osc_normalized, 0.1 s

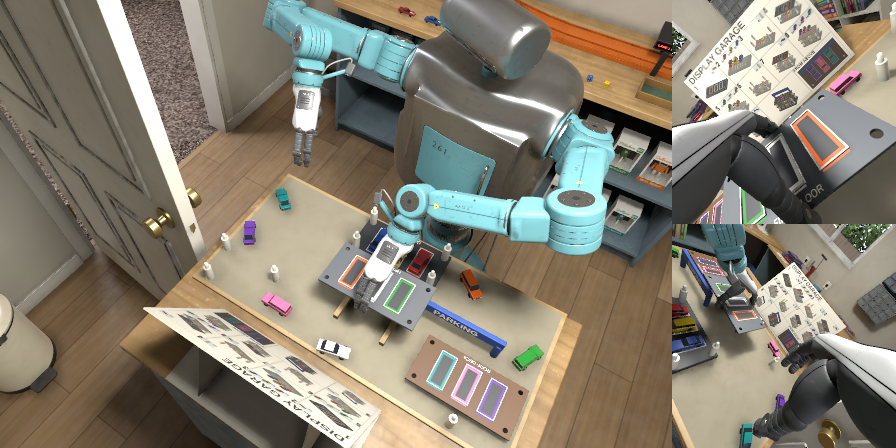R 403 -250 1110, 0 0 -100, 90 44 0, 80, tips 15 0 124, 21 94 125, 4 94 125. L 526 37 964, 0 0 -100, -100 -9 0, 96, tips 16 16 120, 21 -113 121, 4 -109 122. Base. Camera 1009 279 1910, -48 -35 -81, -62 79 2

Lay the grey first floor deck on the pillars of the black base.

[0.000, 0.000, 0.000, 0.000, 0.000, 0.000, -0.66, 0.000, 0.000, 0.000, 0.000, 0.000, 0.000, 0.000, 0.000, 0.000, -0.138, -0.027, 0.012, 0.000, 0.000, 0.000, -1.00, 0.000, 0.000, 0.000, 0.000, 0.000, 0.000, 0.000, 0.000, 0.000, 0.000, 0.000, 0.000]
